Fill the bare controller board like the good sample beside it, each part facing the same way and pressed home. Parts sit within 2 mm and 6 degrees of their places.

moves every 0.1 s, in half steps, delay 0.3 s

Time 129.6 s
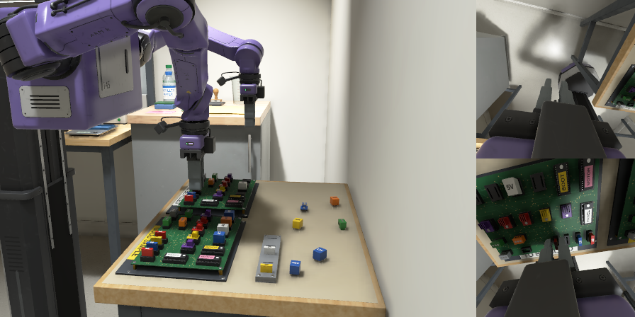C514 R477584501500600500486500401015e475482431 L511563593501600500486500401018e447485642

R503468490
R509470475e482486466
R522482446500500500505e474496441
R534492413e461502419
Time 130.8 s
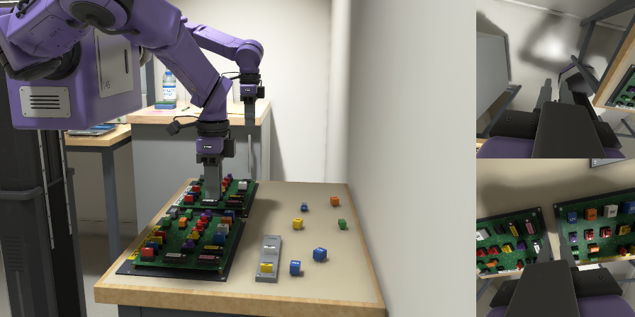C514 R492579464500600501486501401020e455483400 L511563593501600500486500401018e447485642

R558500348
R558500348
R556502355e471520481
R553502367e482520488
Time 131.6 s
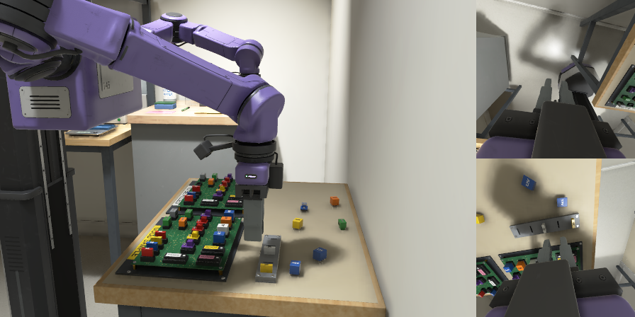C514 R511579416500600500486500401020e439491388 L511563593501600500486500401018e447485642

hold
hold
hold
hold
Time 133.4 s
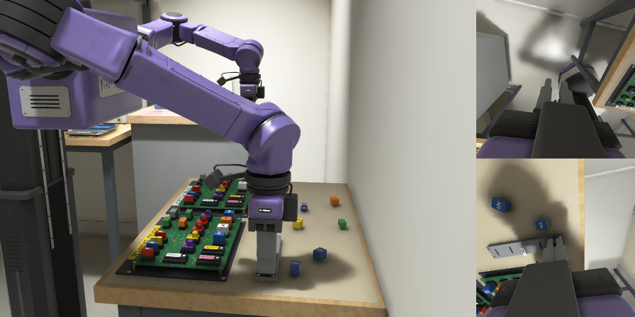C514 R514588409500600500487500401005e442494389 L511563593501600500486500401018e447485642

R471462568e485488495
R461482595e493490499
R448494618
R443498633
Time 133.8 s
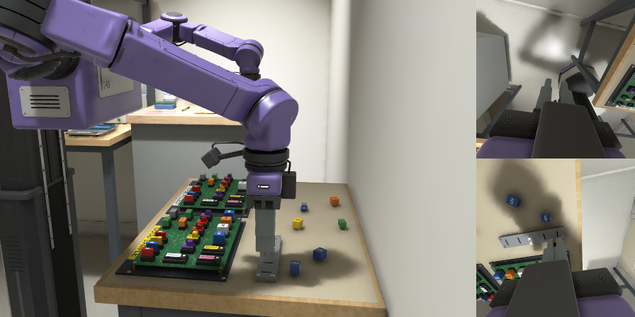C514 R513579412500600500487500401005e439490388 L511563593501600500486500401018e447485642

R439498638
R440500640e541478527
R440500640e551478536
R440500642502502499500e558476544
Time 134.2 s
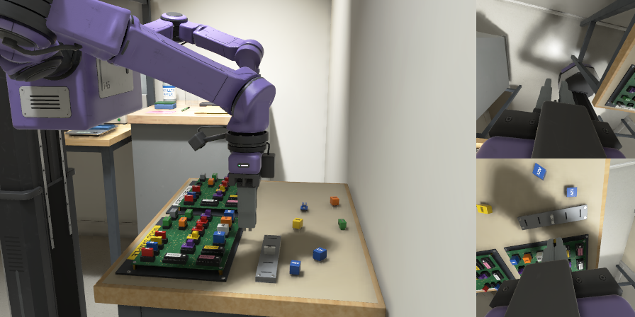C514 R504576432500600499487499401005e441487390 L511563593500600500486500401018e447485642

R438500641e568474557
R440500640e576476571
R439500643e579478580
R442500640e578478594
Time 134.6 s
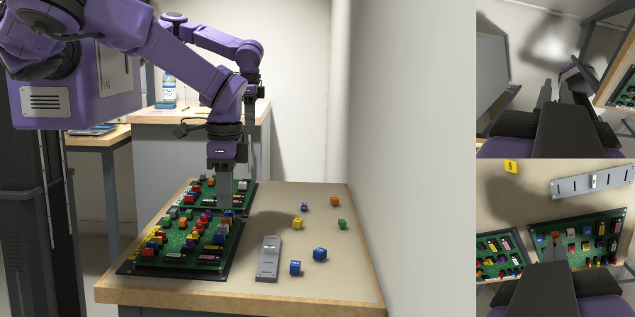C514 R495576453500600499487499401005e448484395 L511563593501600500486500401018e447485642

R444500630503500501500e571482597
R450500617e560488592
R461506591
R474516564
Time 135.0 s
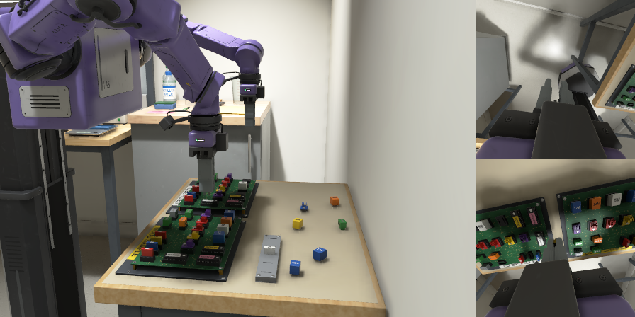C514 R483576479501600499486499401005e464478412 L511563593501600500486500401018e447485642

R486528536
R493536516
R500528504
hold
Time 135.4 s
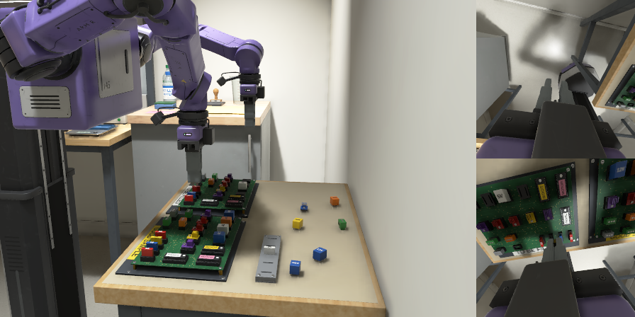C514 R477577493500600500486500401005e469478422 L511563593501600500486500401018e447485642

R500504500
hold
hold
hold
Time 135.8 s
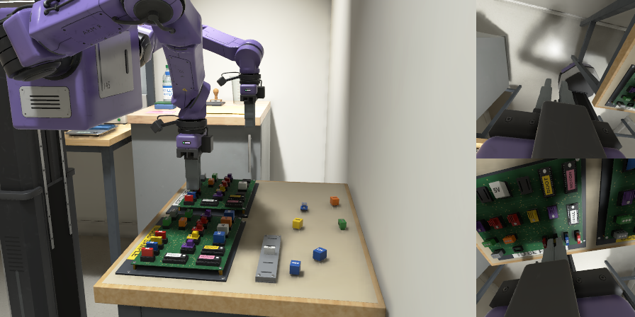C514 R476582495500600500486500401005e472480425 L511563593501600500486500401018e447485642

R502506499
R502510499
R501512497
R499508498
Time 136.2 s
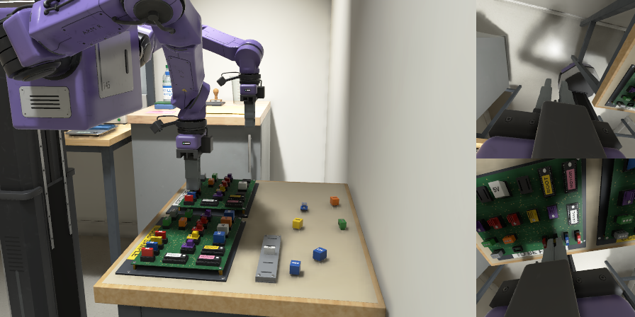C514 R476582495500600500486500401005e472480425 L511563593501600500486500401018e447485642

R500508500e502510499
R500510504e505512502
R501516502
R500524500
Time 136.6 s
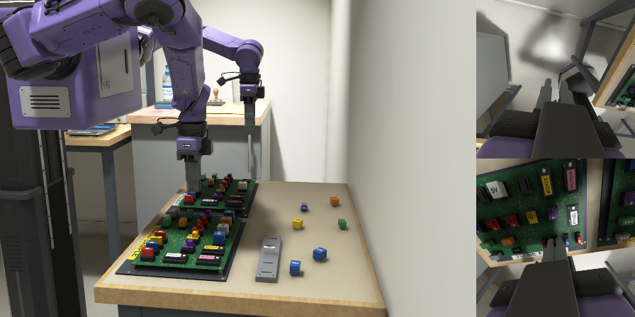C514 R476583495500600500486500401005e472481426 L511563593501600500486500401018e447485642

R500530500
R500532500
R500528500
R500526500
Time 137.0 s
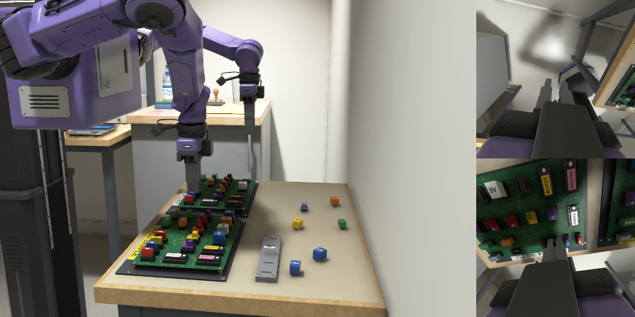C514 R476584495500600500486500401005e473482426 L511563593501600500486500401018e447485642

R502502499
hold
hold
hold
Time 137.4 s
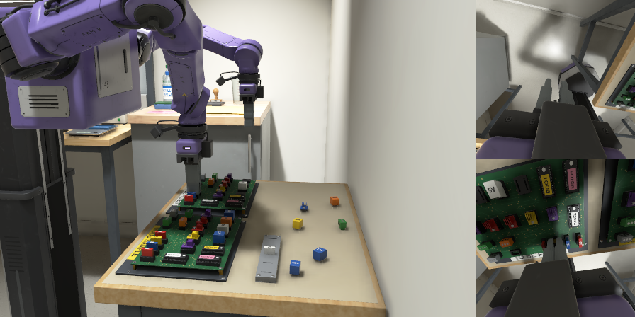C514 R476585495500600500486500401005e473482426 L510563593501600500486500401018e447485642

hold
R503498501499500498500
R503496501
hold
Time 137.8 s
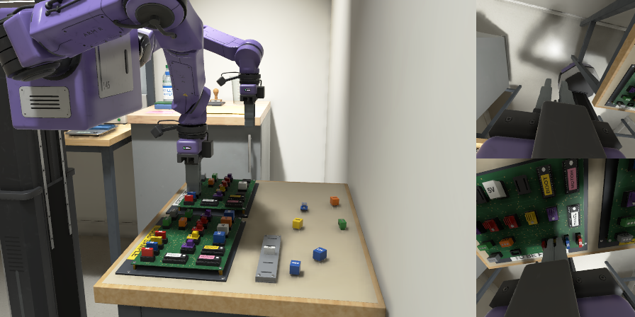C514 R476585495500600500486500401005e473482426 L511563593501600500486500401018e447485642

hold
R503494501499500498510
hold
hold
hold
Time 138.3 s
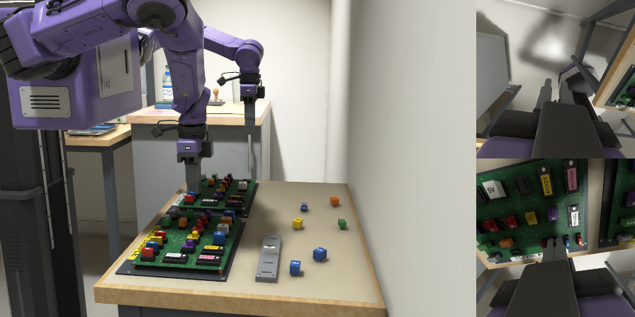C514 R476585495500600500486500401005e473481427 L511563593501600500486500401018e447485642

R499498498
R499486498
R501470497
R510468487500496500500e486488475
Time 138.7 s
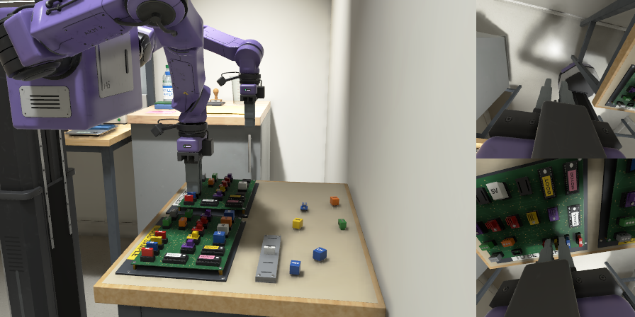C514 R477584495501600499486500401015e473481427 L511563593501600500486500401018e447485642

R523476471500490500515
R546488443500480500500
R567496420500472500500e464520426
R585498399500464500500e455524419
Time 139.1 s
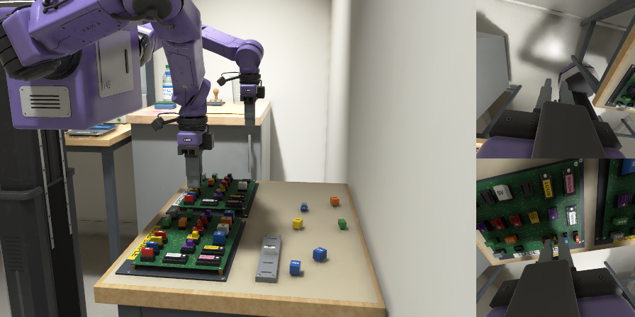C514 R478579493501600499488500401020e470479423 L511563593501600500486500401018e447485642

R593500388500460500500e454534423
R596500384498458501500e456530432
R597500382498458501500e460532443
R599500381498458501500e468530457
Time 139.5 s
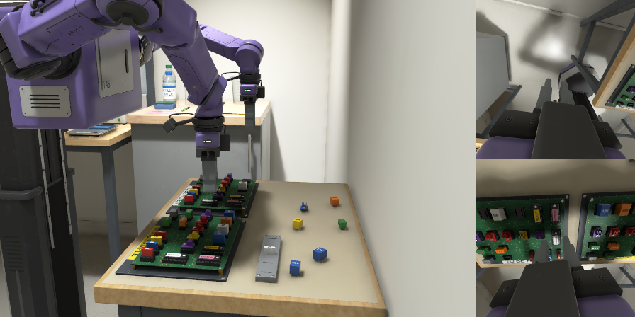C514 R489579481501600500504500400030e466481414 L511563593501600500486500401018e447485642

R599502381500458500500e473530465
R600506383500456500500e485530478
R598514384499456498500e491538484
R600520383497456499500
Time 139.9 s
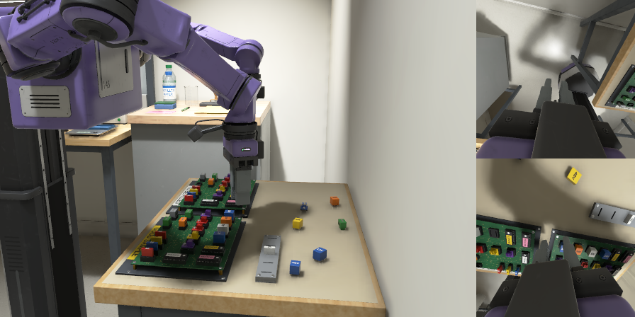C514 R508579459500600500531500405030e458488402 L511563593501600500486500401018e447485642

R598526384497458499500
R592520390499462498500
R581512405499466498500
R564504427499472498500
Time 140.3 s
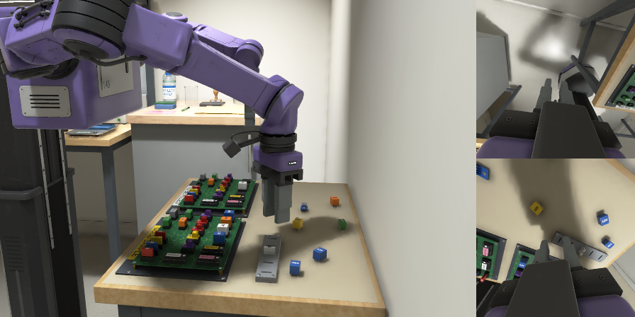C514 R525581439500600500554500416030e458494400 L511563593501600500486500401018e447485642

R545504450499480498500
R526502473499488498500
R513502489
hold
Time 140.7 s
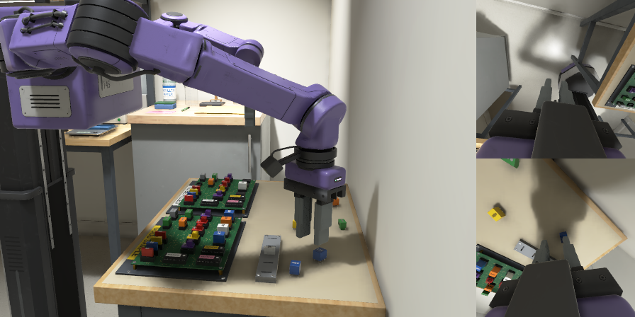C514 R536583425500600500567500426030e461498403 L511563593501600500486500401018e447485642

hold
hold
R498514501e502514499
R498528501
R498538501
